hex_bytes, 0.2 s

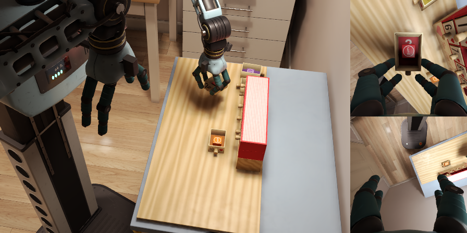R -111 561 542, 0 100 0, 53 0 85, 112, tips 19 -66 131, 19 66 131, -19 66 131, -19 -66 131. L 109 946 984, -2 100 -1, 75 1 -66, 45, tips 18 30 131, 19 -32 131, -19 -22 130, -19 22 129. Base. Camera 1873, 0 74 67, 100 1 0

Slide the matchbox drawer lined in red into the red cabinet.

8008008008008008000008008008008008008008008008008008008007C88AC7C980180BBABBA5800800800800800800800800800800800800800800800
